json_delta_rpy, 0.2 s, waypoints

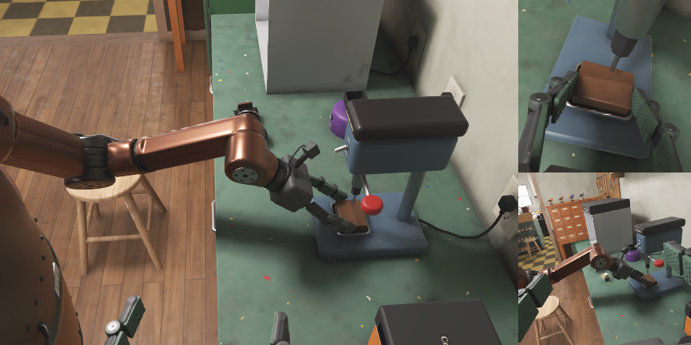R 390 -47 415, 26 96 -7, 96 -25 11, 138. L 654 350 68, 77 1 -64, 1 -100 0, 74. Camera 420 -282 853, 6 69 -72, 100 -8 1

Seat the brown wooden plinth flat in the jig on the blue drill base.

{"right": {"position": {"x": 0.4, "y": 0.2, "z": -0.1}}, "left": {"position": {"x": 0.1, "y": 0.2, "z": -2.1}, "grip": 0.65}}
